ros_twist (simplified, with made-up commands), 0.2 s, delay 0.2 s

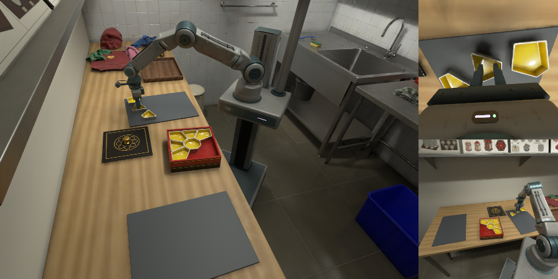R 332 -566 37, -1 1 -100, -68 -73 0, 23. Base. Camera 1237 287 802, -71 -30 -64, -44 90 6

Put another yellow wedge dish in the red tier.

twist: {linear: {x: 0.001, y: -0.001, z: -0.004}, angular: {x: 0.01, y: 0.01, z: 0.00}}
gripper: {position: 0.039}
cmd_vel: {linear: {x: 0.000, y: 0.000}, angular: {z: 0.00}}
